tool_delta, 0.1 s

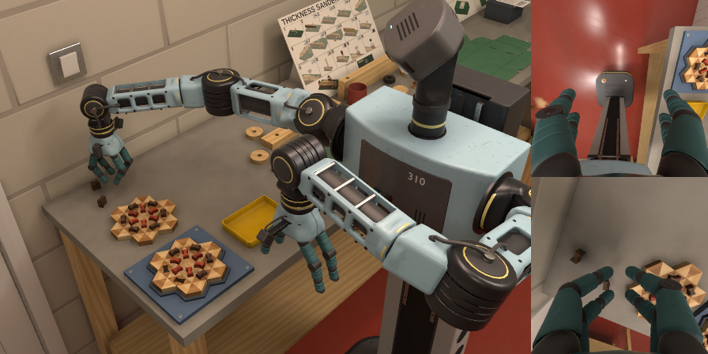R -428 921 1209, 0 100 0, 97 0 -25, 15, tips 19 -15 131, 19 16 131, -19 16 131, -19 -15 131. L 35 756 727, 0 100 0, -70 0 71, 112, tips 19 66 131, 19 -66 131, -19 -66 131, -19 66 131. Base. Camera 1001, -2 61 79, 100 3 0

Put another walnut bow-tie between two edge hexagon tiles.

R501501500500500500501t500500500i500500500m500500500r500500500 L498500499500500500500 B508500500
